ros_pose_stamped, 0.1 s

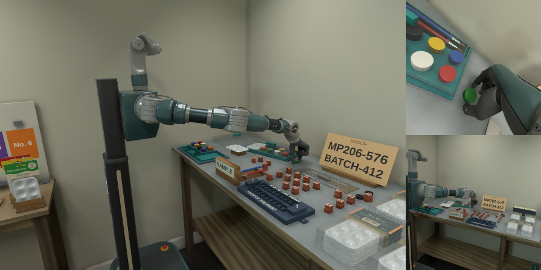R 759 -288 15, 0 1 -100, 99 17 0, 24, tips 15 19 125, 15 74 125, 6 43 74, -10 40 66, -22 39 59. Base. Camera -199 -1186 488, 42 87 -25, 90 -44 -4
pose: {position: {x: 0.7595, y: -0.2880, z: 0.0148}, orientation: {x: -0.643, y: -0.766, z: -0.003, w: 0.002}}
gripper: {position: 0.0244}
thumb: {thumb_x: 0.0151, thumb_y: 0.0194, thumb_z: 0.1246}
index: {index_x: 0.0149, index_y: 0.0741, index_z: 0.1254}
middle: {middle_x: 0.0063, middle_y: 0.0433, middle_z: 0.0744}
ring: {ring_x: -0.0103, ring_y: 0.0404, ring_z: 0.0662}
little: {little_x: -0.0216, little_y: 0.0392, little_z: 0.0594}
base: {forward: 0.0000, left: 0.0000, turn_left: 0.000}

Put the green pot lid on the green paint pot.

pose: {position: {x: 0.7591, y: -0.2881, z: 0.0134}, orientation: {x: -0.643, y: -0.766, z: -0.002, w: 0.002}}
gripper: {position: 0.0163}
thumb: {thumb_x: 0.0151, thumb_y: 0.0253, thumb_z: 0.1246}
index: {index_x: 0.0149, index_y: 0.0692, index_z: 0.1254}
middle: {middle_x: 0.0066, middle_y: 0.0436, middle_z: 0.0742}
ring: {ring_x: -0.0103, ring_y: 0.0402, ring_z: 0.0655}
little: {little_x: -0.0216, little_y: 0.0390, little_z: 0.0586}
